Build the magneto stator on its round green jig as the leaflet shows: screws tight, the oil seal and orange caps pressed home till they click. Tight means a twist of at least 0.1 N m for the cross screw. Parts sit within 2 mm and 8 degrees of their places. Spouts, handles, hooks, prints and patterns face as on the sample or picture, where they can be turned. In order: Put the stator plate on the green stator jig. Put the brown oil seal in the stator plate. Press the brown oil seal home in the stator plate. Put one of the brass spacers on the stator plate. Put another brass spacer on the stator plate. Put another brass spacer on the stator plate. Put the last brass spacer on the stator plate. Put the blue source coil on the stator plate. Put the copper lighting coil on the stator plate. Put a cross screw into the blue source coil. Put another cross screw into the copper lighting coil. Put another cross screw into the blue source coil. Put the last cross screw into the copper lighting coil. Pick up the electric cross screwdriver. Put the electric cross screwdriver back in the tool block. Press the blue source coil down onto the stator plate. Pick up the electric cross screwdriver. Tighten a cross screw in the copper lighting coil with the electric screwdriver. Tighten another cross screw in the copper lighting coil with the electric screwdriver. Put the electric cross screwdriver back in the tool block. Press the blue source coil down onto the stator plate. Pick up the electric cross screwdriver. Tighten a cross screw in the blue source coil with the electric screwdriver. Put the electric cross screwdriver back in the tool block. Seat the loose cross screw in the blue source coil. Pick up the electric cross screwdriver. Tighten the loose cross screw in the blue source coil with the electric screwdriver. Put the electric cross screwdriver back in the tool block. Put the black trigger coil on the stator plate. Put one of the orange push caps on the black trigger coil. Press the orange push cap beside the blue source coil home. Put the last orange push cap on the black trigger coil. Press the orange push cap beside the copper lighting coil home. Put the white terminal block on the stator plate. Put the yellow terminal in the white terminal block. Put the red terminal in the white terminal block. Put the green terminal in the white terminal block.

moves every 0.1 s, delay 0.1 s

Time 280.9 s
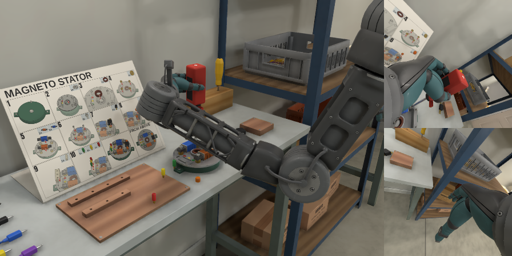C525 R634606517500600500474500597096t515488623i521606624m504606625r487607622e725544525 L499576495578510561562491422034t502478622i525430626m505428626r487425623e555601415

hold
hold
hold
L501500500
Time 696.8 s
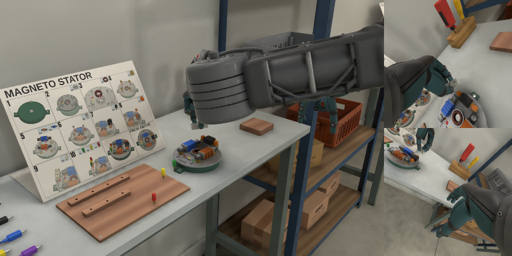C525 R588606492500600500438500578086t515496625i524597625m506598625r490540566e666539537 L502609501500600501529501404013t515467625i524440626m506438625r490459559e508545388

L493500484500519500500
L494500484500519500500
L494500485500519500500t500493498
L493500484500518500500
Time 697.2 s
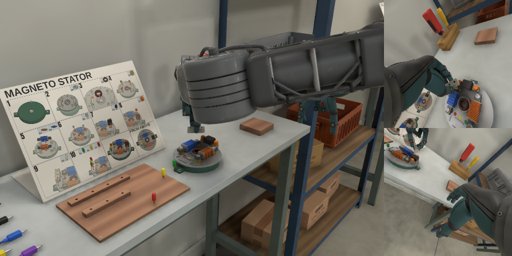C525 R588606492500600500438500578086t515496625i524597625m506598625r490540566e666539537 L500609495500600501502501400012t515467625i524440626m506438625r490459559e507544382

L494499484500519500500
L494500484499519500500
L494500485499519500500
L494500485500519500500
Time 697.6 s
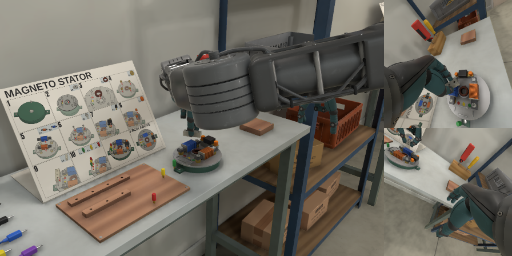C525 R588606492500600500438500578086t515496625i524597625m506598625r490540566e666539537 L497609488500600501475501403012t514466625i524440626m506438625r490459559e507545379

L494500485500519500500
L494502484500519500500
L494504485501519500500
L494511485500519500500
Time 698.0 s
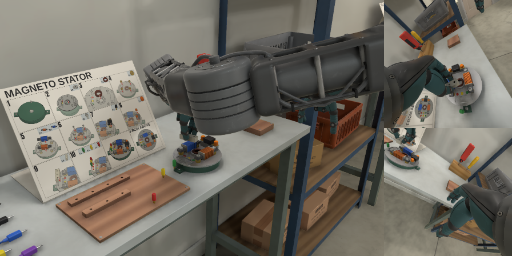C525 R588606492500600500438500578086t515496625i524597625m506598625r490540566e666539537 L494609481500600502449501414012t514466625i524440626m506438625r490459559e508546379

L494517486500517500500
L496521490500512500500
L498521495499506500500e502504506
L500514498
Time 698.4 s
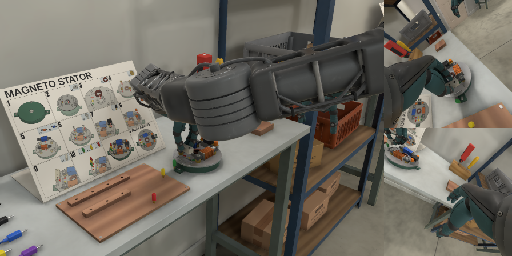C525 R588606492500600500438500578086t515496625i524597625m506598625r490540566e666539537 L492616476501600502432502427012t514466625i524440626m506438625r490459559e509550382

hold
hold
hold
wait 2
Lt502494498m500503499
